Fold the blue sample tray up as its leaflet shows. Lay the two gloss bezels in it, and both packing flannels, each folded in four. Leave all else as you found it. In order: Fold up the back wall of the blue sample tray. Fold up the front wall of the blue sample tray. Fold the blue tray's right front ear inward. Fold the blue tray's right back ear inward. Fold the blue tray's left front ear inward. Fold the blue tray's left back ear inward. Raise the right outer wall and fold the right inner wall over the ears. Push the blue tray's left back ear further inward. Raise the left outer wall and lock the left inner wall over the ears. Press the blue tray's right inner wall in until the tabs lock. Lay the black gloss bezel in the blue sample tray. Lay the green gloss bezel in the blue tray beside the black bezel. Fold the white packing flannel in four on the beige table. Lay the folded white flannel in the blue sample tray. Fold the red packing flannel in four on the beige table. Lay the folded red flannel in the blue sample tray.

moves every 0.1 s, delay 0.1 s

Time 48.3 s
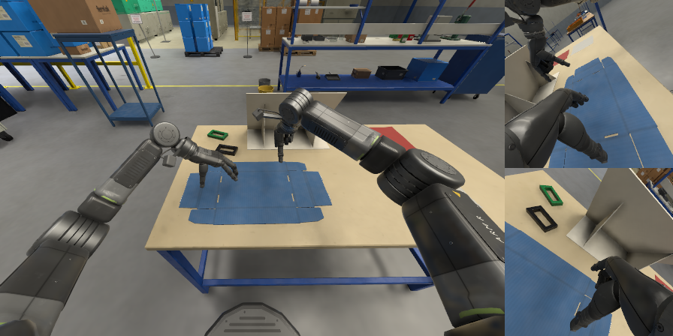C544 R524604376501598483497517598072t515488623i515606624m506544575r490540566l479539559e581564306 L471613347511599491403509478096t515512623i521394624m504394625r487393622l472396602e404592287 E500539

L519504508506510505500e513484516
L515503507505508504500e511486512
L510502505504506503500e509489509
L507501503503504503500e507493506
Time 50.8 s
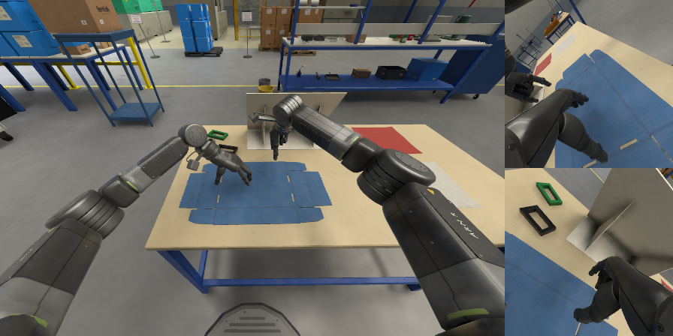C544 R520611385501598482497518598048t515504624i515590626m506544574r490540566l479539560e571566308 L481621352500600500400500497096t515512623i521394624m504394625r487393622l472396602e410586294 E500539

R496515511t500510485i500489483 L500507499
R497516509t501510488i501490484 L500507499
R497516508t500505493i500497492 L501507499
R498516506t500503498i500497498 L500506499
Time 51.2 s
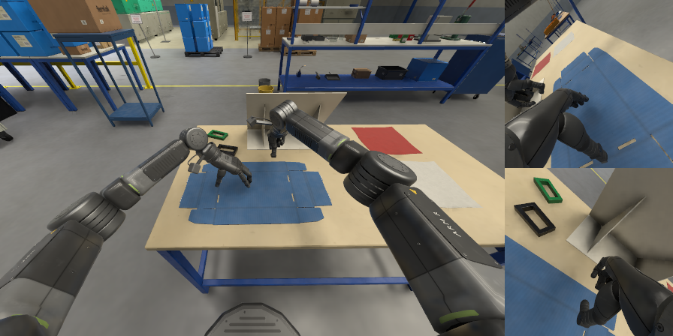C544 R519617390501598482497518598029t516517608i516578609m506544574r490540566l479539560e565568308 L481624352500600500400500497096t515512623i521394624m504394625r487393622l472396602e411587293 E500539

R498517504t500504499i500498501m500500499r500500499l500500499 L500506499
R500515502t500501500i500499499m501500500 L500506499
R500511500t500499500i500499499 L501506499
R500505499 L501504499
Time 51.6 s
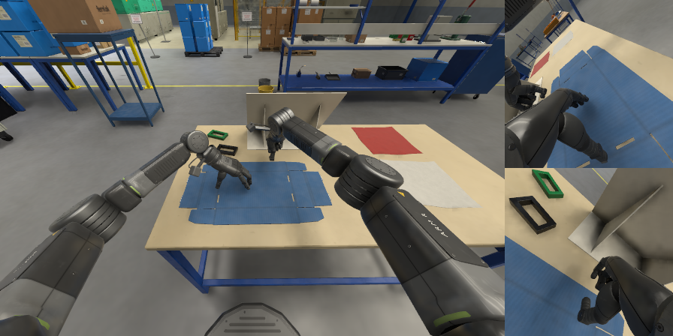C544 R518624392501598482497518598025t516520606i516576608m506544574r490540566l479539559e560570308 L480627352500600500400500497096t515512623i521394624m504394625r487393622l472396602e411588293 E500539

Rt500499500m499500500
R501499499m499500500
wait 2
L500500499
L500503499
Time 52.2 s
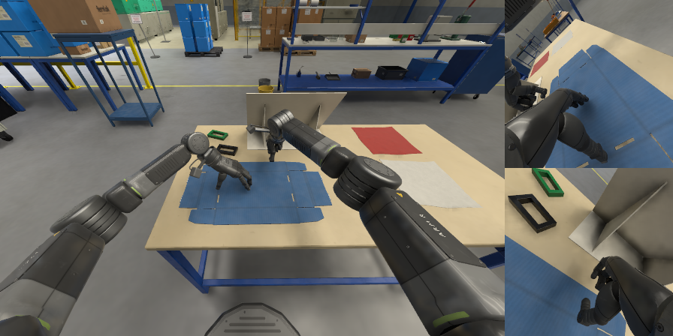C544 R518625392501598483497517598026t516519606i516575607m506544574r490540566l479539559e560571308 L481628352500600500400500497096t515512623i521394624m504394625r487393622l472396602e411589293 E500539

L500505499
L501506498
L501506498
L500506499
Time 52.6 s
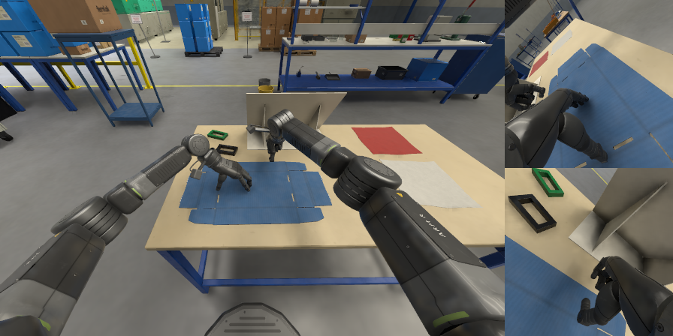C544 R518625392501598483497517598026t516519606i516575607m506544574r490540566l479539559e560571308 L481630352500600500400500497096t515512623i521394624m504394625r487393622l472396602e411590292 E500539

L500507499
hold
hold
hold
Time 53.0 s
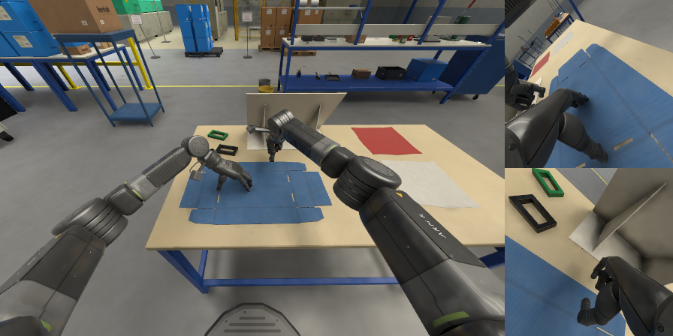C544 R518625392501598483497517598026t516519606i516575607m506544574r490540566l479539559e560571309 L481631352502600501400502497096t515512623i521394624m504394625r487393622l472396602e411590292 E500539

hold
R501506498 L500506498m499499501
R501512498500501500500 L500507498
R501518497
R501516498 Lm499498502
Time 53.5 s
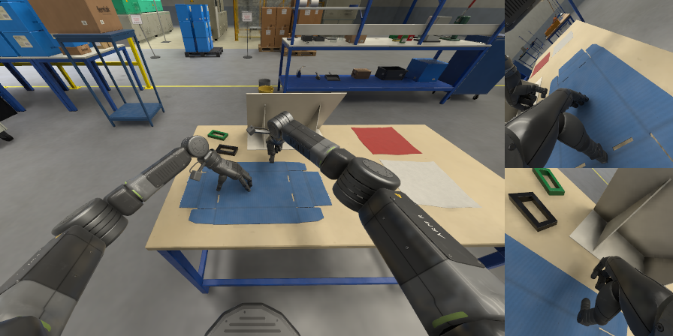C544 R518627392501598483497517598026t516519606i516575607m506544574r490540566l479539559e560572308 L481631352502600501400502497096t515513623i521394624m504394625r487393622l472396602e411591292 E500539

R501511498
hold
hold
hold
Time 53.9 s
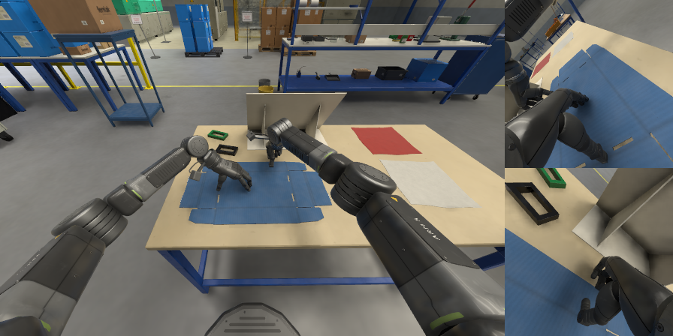C544 R518632391501598483498518598026t516519606i516575607m506544574r490540566l479539559e559575308 L481630352503600501400503497096t515513623i521394624m504394626r487393622l472396602e411591292 E500539

Lt500499500m499497500
hold
R501500499
hold
R501501499
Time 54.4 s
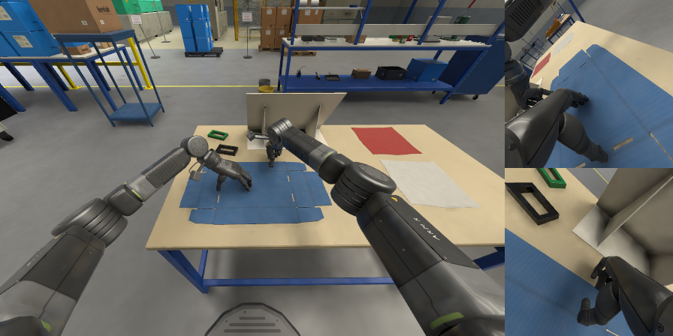C544 R518632391501598483498517598026t516519606i516575607m506544574r490540566l479539559e559575308 L481631352503600501400503497096t515512623i521394624m504394625r487393622l472396602e411591292 E500539

hold
Lm498497500
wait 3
L501507499500500503500t500499500
hold
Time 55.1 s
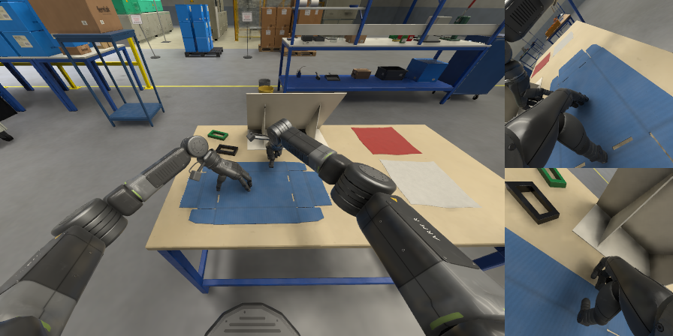C544 R518632391501598483498517598026t516519606i516575607m506544574r490540566l479539559e559575308 L481631352503600501400503497096t515512623i521394624m504394625r487393622l472396602e411591292 E500539

Lt500498500
L501507498499500503500t500497500
hold
Lt500496501
hold
Lm498498501
Lt501496501
hold
Lm499498501
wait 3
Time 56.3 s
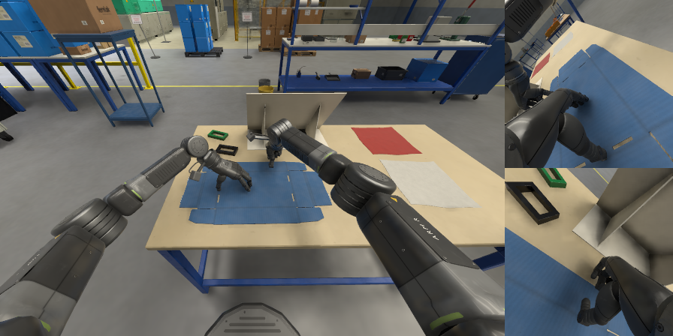C544 R518632391501598483498517598026t516519606i516575607m506544574r490540566l479539559e560575308 L481630352503600501400503497096t515509623i521394624m504394625r487393622l472396602e411591292 E500539

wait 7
R501501499
R501503499
R501504499 Lm499498500
hold
R501501499
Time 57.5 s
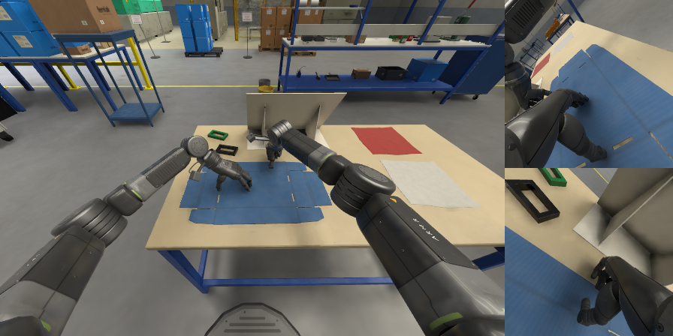C544 R518634391501598483498517598026t516519606i516575607m506544574r490540566l479539559e559575308 L481631352502600501400502497096t515509623i521394624m504393625r487393622l472396602e411591292 E500539

hold
R501501499
hold
R501501499
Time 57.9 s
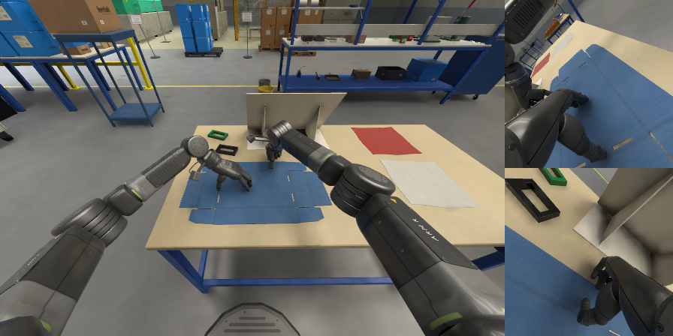C544 R518634391501598483498517598026t516519606i516575607m506544574r490540566l479539559e559576308 L481631352502600501400502497096t515509623i521394624m504393625r487393622l472396602e411591292 E500539

R501501499
hold
hold
hold
Ri500500501
hold
hold
hold
hold
Lm499499501
hold
hold
hold
hold
hold
hold
Ri500501501
hold
hold
hold
hold
hold
hold
hold
hold
hold
hold
Ri499501501
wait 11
Lt501498501
hold
hold
hold
hold
Ri499501500 Lt501499500
hold
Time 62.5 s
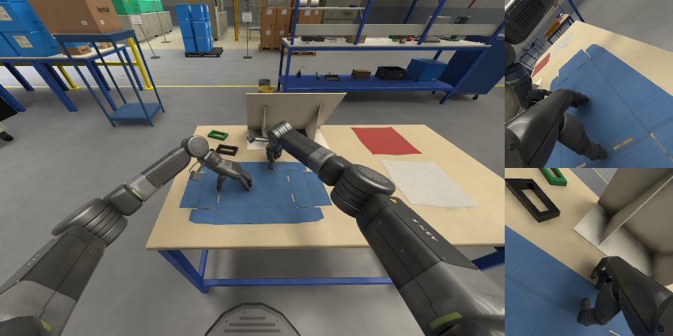C544 R518634391501599483498517599026t516519606i516575607m506544574r490540566l479539559e560576308 L481631352502600501400502497096t516509623i521394624m504394625r487393622l472396602e411591292 E500539

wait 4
Lt500499500
Lm499498501
hold
Lt500498501
hold
R501501498501500500500
R501501496503500500500 Lt500499500
R501501495505500501500
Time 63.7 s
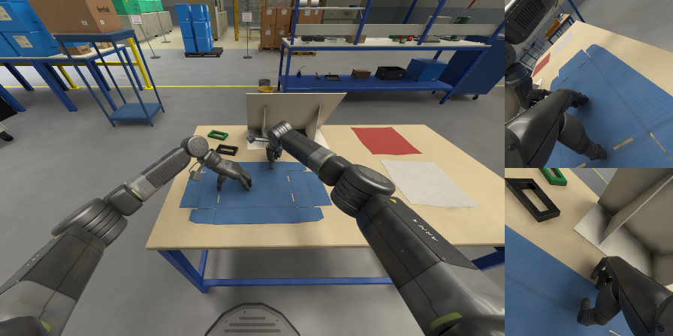C544 R518634391501599483498517599026t516519606i516576607m506544574r490540566l479539559e560576308 L481630352502600501400502497096t516509624i521394624m504394626r487393622l472396602e411591292 E500539

R501501494506499501500
R501501495i499500501
R501500495
R501500495i500500501 Lm500498500
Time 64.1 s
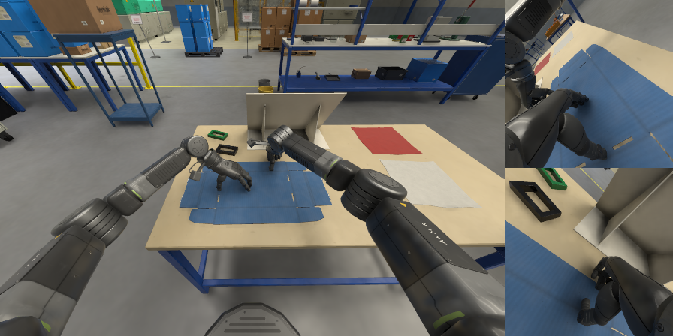C544 R518635390500600490497510599026t516519606i516576608m506544574r490540566l479539559e567578306 L481630352503600501400503497096t516509623i521394624m504394626r487393622l472396602e411591292 E500539

R501500495
R501501495i500499500
R501501495i500498500 Lm499498500
R501501494i500497500
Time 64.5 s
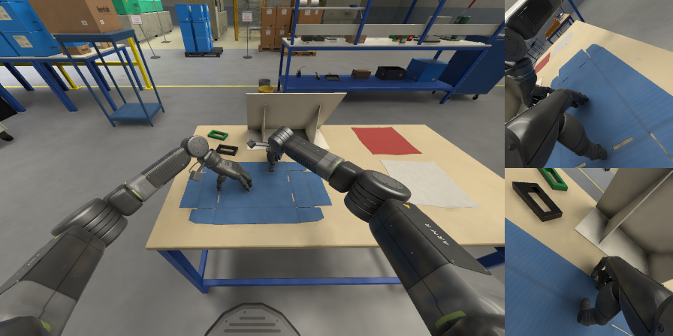C544 R518634388500600490497510599027t516519606i516578608m506544574r490540566l479539559e568579306 L481631352502600501400502497096t516509623i521394624m504394625r487393622l472396602e411591292 E500539

R501501494i500496500
R500501494i500495499
R500501494i501493499
R500501494i501492499
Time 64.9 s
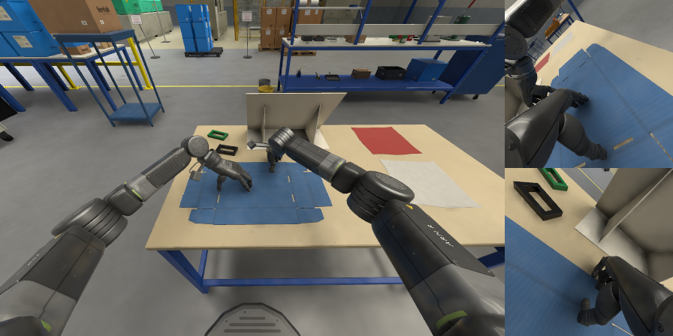C544 R519634387500600491497509600028t516518606i515580609m506544574r490540566l479539559e570579306 L481631352502600501400502497096t516509623i521394624m505393625r487393622l472396602e411591292 E500539

Ri501491498 Lm498499501
Ri501490498
R500499500500500500500 Lm497500501
Ri501489498
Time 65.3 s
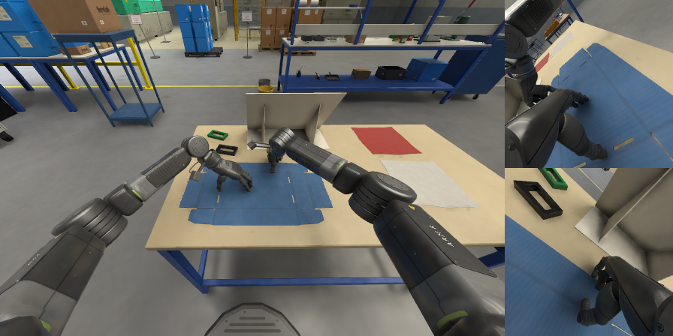C544 R519634386500600491497509600028t516518606i516579608m506544574r490540566l479539559e571579305 L481631352502600501400502498096t516509623i521394624m505392625r487393622l472396602e411591292 E500539

Lm497501501
Ri501491497
Lm496502502
hold
Ri501492497 Lt499499500m496503502
